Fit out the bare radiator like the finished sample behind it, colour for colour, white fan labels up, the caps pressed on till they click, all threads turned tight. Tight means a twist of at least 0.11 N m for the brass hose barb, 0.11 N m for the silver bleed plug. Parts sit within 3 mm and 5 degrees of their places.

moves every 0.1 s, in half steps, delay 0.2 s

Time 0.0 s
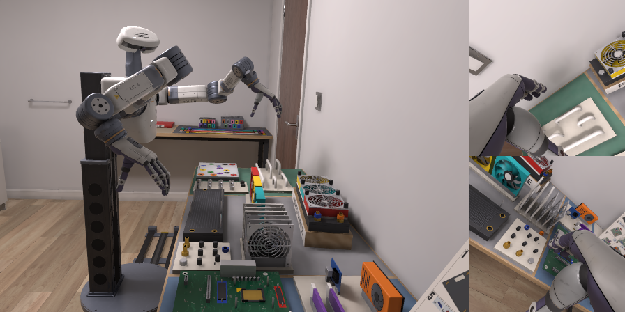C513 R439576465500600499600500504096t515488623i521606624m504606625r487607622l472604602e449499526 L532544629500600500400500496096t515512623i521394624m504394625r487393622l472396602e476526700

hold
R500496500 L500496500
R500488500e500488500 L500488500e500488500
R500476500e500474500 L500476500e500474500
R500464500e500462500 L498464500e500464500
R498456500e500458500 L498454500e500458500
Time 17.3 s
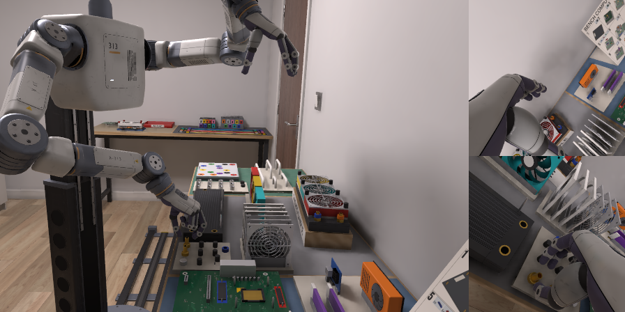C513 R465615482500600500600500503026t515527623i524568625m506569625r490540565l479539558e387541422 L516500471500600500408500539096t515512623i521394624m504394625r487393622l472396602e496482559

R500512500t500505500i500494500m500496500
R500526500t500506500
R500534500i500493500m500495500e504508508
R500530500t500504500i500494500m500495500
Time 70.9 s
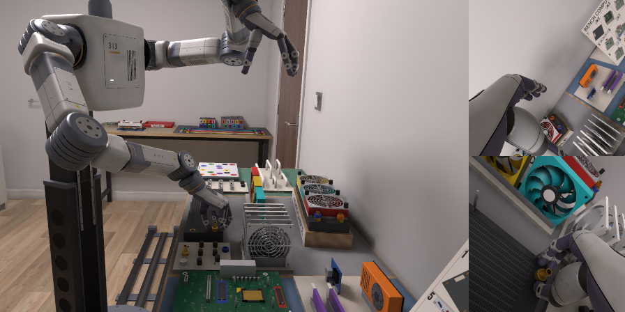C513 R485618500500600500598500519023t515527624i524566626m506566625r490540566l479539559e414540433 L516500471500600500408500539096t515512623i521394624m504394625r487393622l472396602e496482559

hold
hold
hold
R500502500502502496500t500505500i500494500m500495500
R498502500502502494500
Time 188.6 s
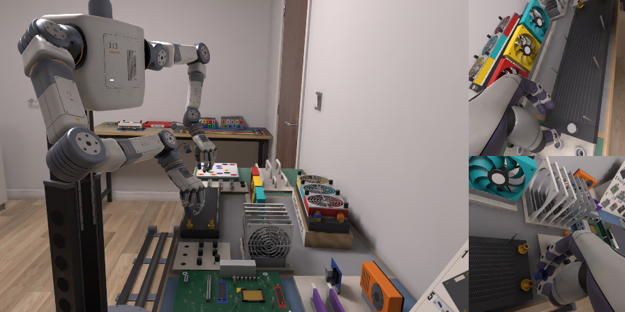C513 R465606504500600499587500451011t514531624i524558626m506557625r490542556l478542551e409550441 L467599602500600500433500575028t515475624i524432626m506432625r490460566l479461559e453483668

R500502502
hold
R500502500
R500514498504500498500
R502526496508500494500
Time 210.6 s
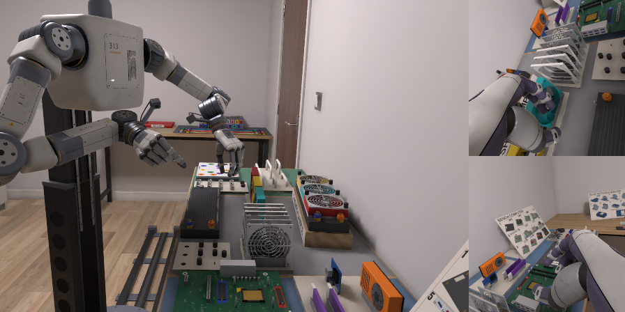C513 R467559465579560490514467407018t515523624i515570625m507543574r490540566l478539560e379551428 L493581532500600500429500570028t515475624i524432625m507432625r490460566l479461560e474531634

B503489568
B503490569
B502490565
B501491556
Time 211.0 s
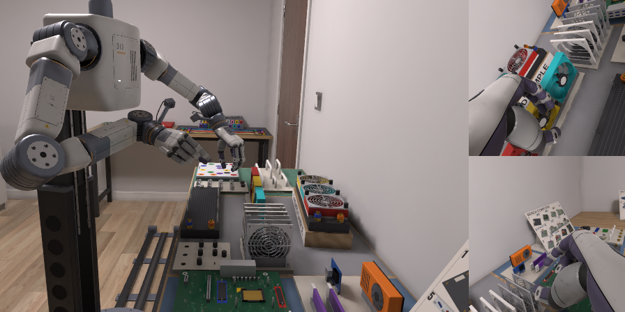C513 R481559479580560506532467411018t515523624i515570625m507543574r490540566l478539560e403551426 L494581550500600500416500555028t515475624i524432625m507432625r490460566l479461560e454531647

B501493546
B501496532
B500498516
hold
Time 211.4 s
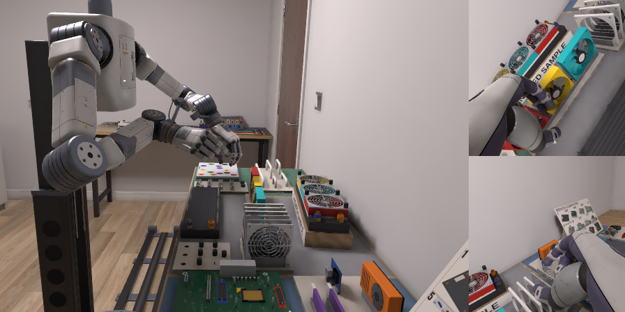C513 R490559493578560518546467417018t515523624i515570625m507543574r490540566l478539560e419551427 L491581565500600500409500540028t515475624i524432625m507432625r490460566l479461560e438531654

hold
hold
hold
hold
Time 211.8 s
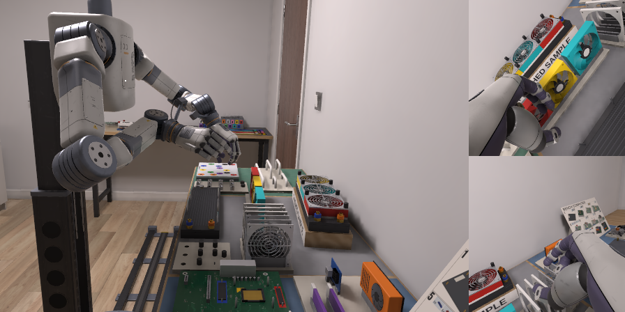C513 R491559494577560520547467418018t515523624i515570625m507543574r490540566l478539560e420551427 L491581566500600500408500539028t515475624i524432625m507432625r490460566l479461560e437531654

hold
Rt500495501i500506502m499500506
Rt499484502i502518503m498506525
Rt500473500i505527500m498530544
Rt500472498i506526497m497553542
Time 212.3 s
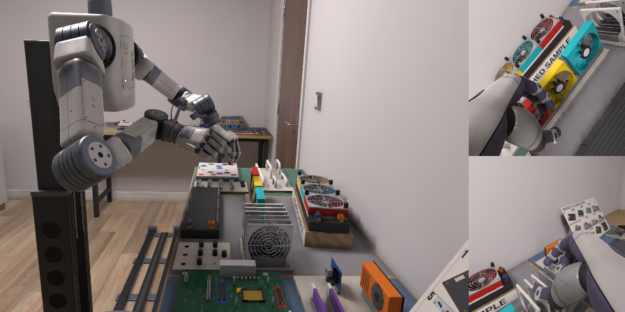C513 R491559494577560520547467418024t515520625i515575626m506543578r490540566l478539560e420551427 L491581566500600500408500539028t515475624i524432625m507432625r490460566l479461560e437531654

Rt500480497i506517497m499549524
Rm503530504
Rm503515499
hold
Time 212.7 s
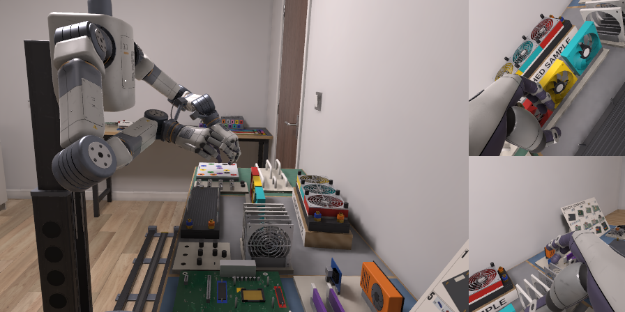C513 R491559494577560520547467418096t515489623i522605624m503596627r490540566l478539560e420551427 L491581566500600500408500539028t515475624i524432625m507432625r490460566l479461560e437531654

R502500500498496500500t500506501i500493501m501492500 L502498496498498500500
R510504500492484500500t500512502i500488501m500488500 L513486483486492503500
R518508497486472501500t500515501m500488500 L525476469476488505500
R522508495482468503500t500512500i501495498m500488500 L530472461470484505500
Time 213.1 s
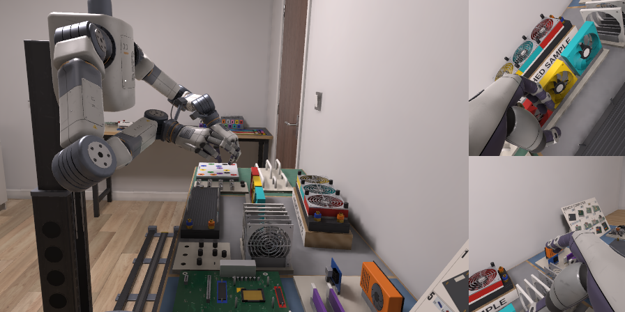C513 R492559495576561522551465421087t515494624i523597627m506596625r490540566l478539560e420549425 L492580565499600496407501537028t515475624i524432625m507432625r490460566l479461560e438531653

R522508497482466503500t500510500i501493499m500488500 L530472461470484505500
R520508499482466501500t500511500i500489500m500488500 L530470461470484505500
R520508497482466501500t500512500i500488500m500488500 L530470463470484505500
R522506497482466501500t500510500i500488500m500488500 L530472463470484505500
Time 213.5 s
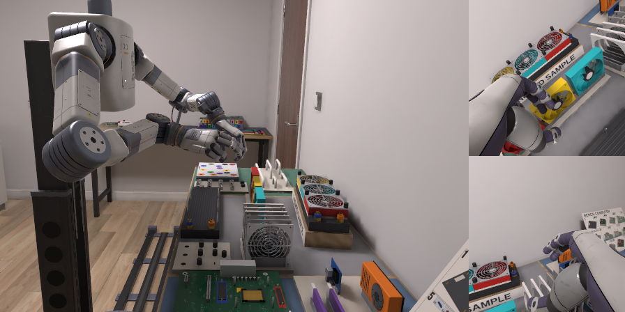C513 R495561494570565531567457439063t515508625i524588625m506583625r490540566l478539560e420539415 L497574556497597477404504527028t515475624i524432625m507432625r490460566l479461560e440534650

R522508497484466503500t500509500i500488500m500488500e507442466 L528474461470484503500
R522508499484466503500t500509500i500488500m500488500 L528474461470484503500
R522508499482466501500t500510500i500488500m500495500 L530472463470484505500
R522506499482466501500t500510500i500494500m500496500 L528472461470484505500
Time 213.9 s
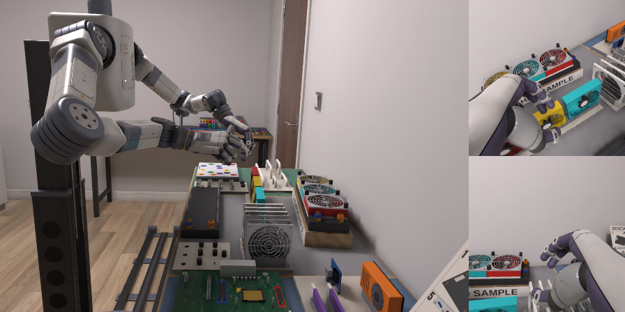C513 R500563494560570538579452463034t515520625i524572626m506568626r490540566l478539560e421527408 L504568547498590456401505514028t515475624i524432625m507432625r490460566l479461560e441538645

R522506497482466501500t500505500i500496500 L528474461470484505500e507522470
R522508499482466501500t500501499m500498499 L528474461470484505500e505522470
R522508499482466503500t501505498i499495499m500496499r500500499l500500499 L527476465472484505500e503522470
R522506499482466503500t500502500i500499500m501500500r500500501l501500500 L515486479484490503500
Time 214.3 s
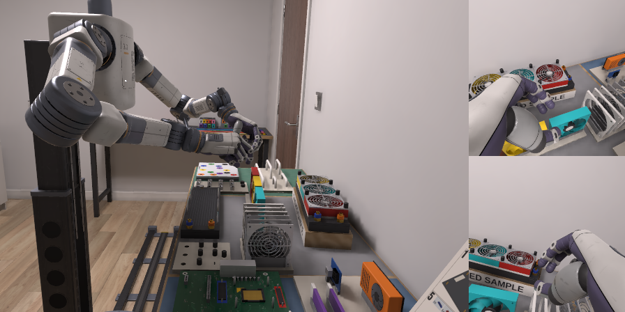C513 R504565494550576542586449491017t515530625i524563626m506562626r490540566l478539560e422519405 L510562538501578437400502502028t515475624i524432625m507432625r490460566l479461560e443543638

R522506501484466501500
R520508501484466501500m500502500r500500501 L500500500
R520508501482466503500
R524508501482466503500
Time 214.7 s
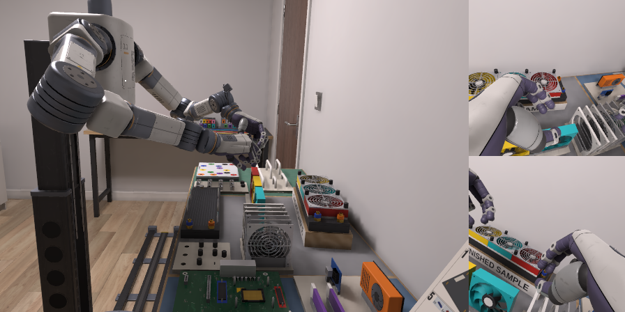C513 R508567494538582543585450519014t515532624i524561626m507562625r490540566l479539560e425514404 L513559534503571430400500496028t515475624i524432625m507432625r490460566l479461560e443545636

R524508501482468501500
R522508501482466501500
R520508503482466503500
R522506503482466501500
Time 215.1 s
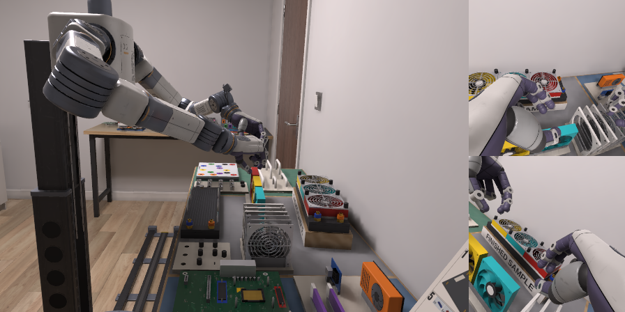C513 R513569495527588540577456546015t515532625i524561626m506562625r490540566l479539560e435505405 L513559534503571430400501496028t515475624i524432625m507432625r490460566l479461560e443545636

R522506501482466501500
R522508501482468503500
R522508501482468503500
R522508501480466501500e558448550
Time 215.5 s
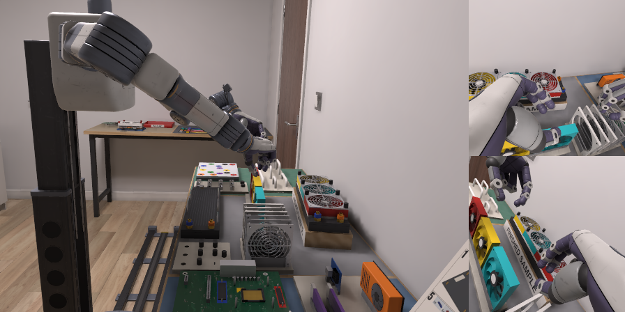C513 R517570495516593534563463569015t515532625i524561626m506562625r490540566l479539560e449489412 L513559534503571430400501496028t515475624i524432625m507432625r490460566l479461560e443545636

R522508501480466501500e552462550
R520508501482466503500e544474546
R520508503482466503500e542492544
R520510503482468503500e538504540
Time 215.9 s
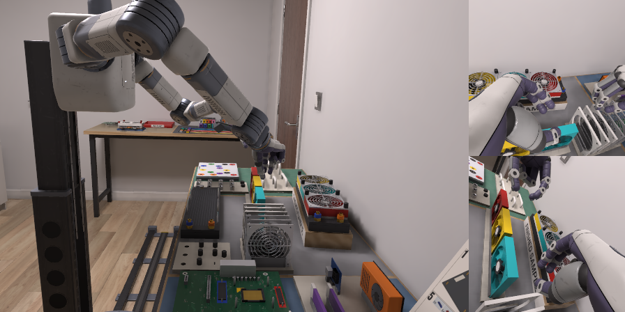C513 R521572495508597524543475587015t515532625i524561626m506562625r490540566l479539560e461481423 L513559534503571430400501496028t515475624i524432625m507432625r490460566l479461560e443545636

R520510503482466501500e534508539
R520514503482466501500e532516539
R520518505482466501500e530526539
R520526503484468501500e530532541
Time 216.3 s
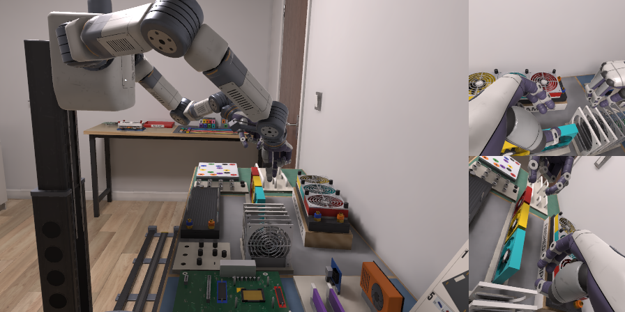C513 R525574495502599512520487597015t515532625i524561626m506562625r490540566l479539560e468482431 L513559534503571430400501496028t515475624i524432625m507432625r490460566l479461560e443544636

R518538503484472501500e528540541 Le500500498
R512552501490482500500e519552531
R502556500
R500536500
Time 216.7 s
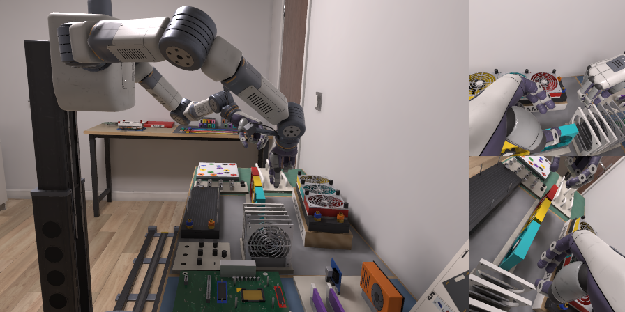C513 R529581495500600501498499600015t515532625i524561626m506562625r490540566l479539560e473491439 L513559534503571430400501496028t515475624i524432625m507432625r490460566l479461560e443545636

R500512500
hold
hold
hold
